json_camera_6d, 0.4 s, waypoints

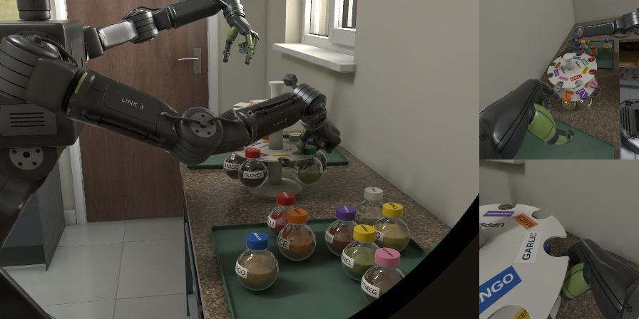R 184 -28 1299, -27 65 72, 88 -14 46, 22, tips 16 19 124, 16 68 126, 6 45 63, -10 43 56, -22 42 51. L -8 -304 1517, -22 97 3, -76 -19 63, 48, tips 15 -4 124, 15 -89 126, 7 -43 74, -10 -40 66, -22 -39 59. Base. Camera 489, 0 -96 -29
{"right": {"position": [0.184, -0.028, 1.299], "rotation": [-0.398, -0.750, 0.528, 0.878, -0.144, 0.457], "gripper": 0.022, "thumb": [0.016, 0.019, 0.124], "index": [0.016, 0.068, 0.126], "middle": [0.006, 0.045, 0.063], "ring": [-0.010, 0.043, 0.056], "little": [-0.022, 0.042, 0.051]}, "left": {"position": [-0.008, -0.304, 1.517], "rotation": [-0.617, -0.118, -0.778, -0.755, -0.190, 0.627], "gripper": 0.048, "thumb": [0.015, -0.004, 0.124], "index": [0.015, -0.089, 0.126], "middle": [0.007, -0.043, 0.074], "ring": [-0.010, -0.040, 0.066], "little": [-0.022, -0.039, 0.059]}, "base": [0.000, 0.000, 0.000]}

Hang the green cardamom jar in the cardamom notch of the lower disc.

{"right": {"position": [0.184, -0.028, 1.299], "rotation": [-0.397, -0.750, 0.529, 0.878, -0.144, 0.456], "gripper": 0.026, "thumb": [0.016, 0.016, 0.124], "index": [0.016, 0.071, 0.126], "middle": [0.006, 0.045, 0.063], "ring": [-0.011, 0.042, 0.056], "little": [-0.021, 0.041, 0.052]}, "left": {"position": [-0.008, -0.304, 1.517], "rotation": [-0.616, -0.117, -0.779, -0.756, -0.191, 0.627], "gripper": 0.047, "thumb": [0.016, -0.003, 0.124], "index": [0.015, -0.090, 0.125], "middle": [0.007, -0.043, 0.074], "ring": [-0.010, -0.040, 0.066], "little": [-0.021, -0.039, 0.059]}, "base": [0.000, 0.000, 0.000]}
